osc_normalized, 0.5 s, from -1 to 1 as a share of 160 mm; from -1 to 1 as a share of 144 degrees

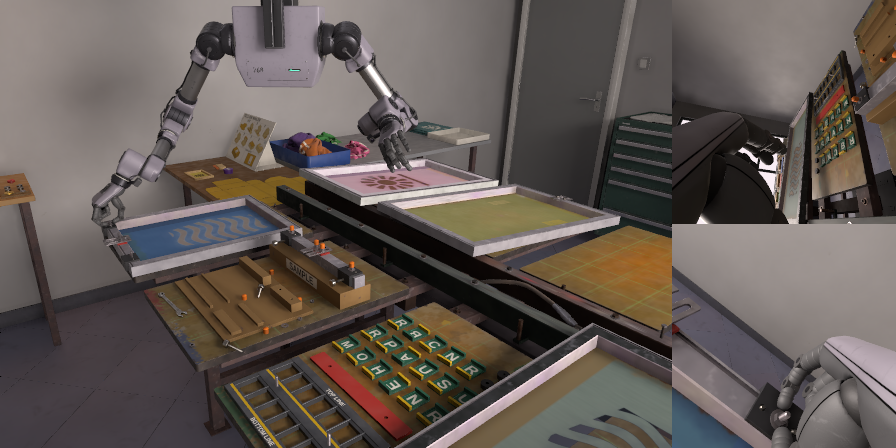R 325 -536 34, -1 0 -100, 65 -76 -1, 8, tips 15 30 108, 22 60 110, 5 44 63, -12 42 56, -28 40 51. L 427 413 282, 42 53 -74, -90 36 -26, 96, tips 15 12 123, 26 -105 124, 5 -106 125, -16 -106 122, -40 -102 103. Base. Camera 1859 370 668, -93 -9 -36, -10 100 0

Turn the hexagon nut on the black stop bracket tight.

[0.016, 0.003, 0.002, 0.001, -0.001, 0.254, 0.92, 0.000, 0.008, 0.000, 0.001, -0.009, -0.006, 0.000, -0.002, 0.048, 0.001, -0.011, 0.039, 0.003, -0.011, 0.030, 0.000, 0.000, 0.000, 0.000, 0.000, 0.000, -1.00, 0.000, 0.000, 0.000, 0.000, 0.000, 0.000, 0.000, 0.000, 0.000, 0.000, 0.000, 0.000, 0.000, 0.000, 0.000, 0.000, 0.000, 0.000]
